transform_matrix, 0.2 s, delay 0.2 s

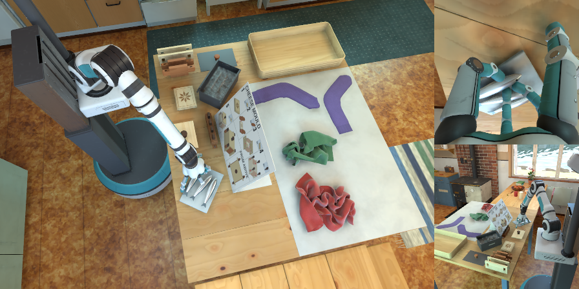R 370 -480 19, 11 -10 -99, 73 -67 15, 22, tips 0 -19 132, 95 -31 142, 10 15 132, -11 16 133, -98 -32 140. Base. Camera 326 -839 1252, 14 36 -92, 95 -32 2
matrix: 0.678 0.726 0.114 0.370 0.735 -0.670 -0.103 -0.480 0.001 0.154 -0.988 0.019; gripper: 0.022; thumb: 0.000 -0.019 0.132; index: 0.095 -0.031 0.142; middle: 0.010 0.015 0.132; ring: -0.011 0.016 0.133; little: -0.098 -0.032 0.140
base: 0.000 0.000 0.000

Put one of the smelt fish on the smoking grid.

matrix: 0.677 0.727 0.115 0.369 0.736 -0.669 -0.102 -0.480 0.002 0.154 -0.988 0.067; gripper: 0.007; thumb: 0.000 -0.015 0.130; index: 0.094 -0.031 0.143; middle: 0.009 0.012 0.131; ring: -0.010 0.012 0.131; little: -0.093 -0.030 0.143
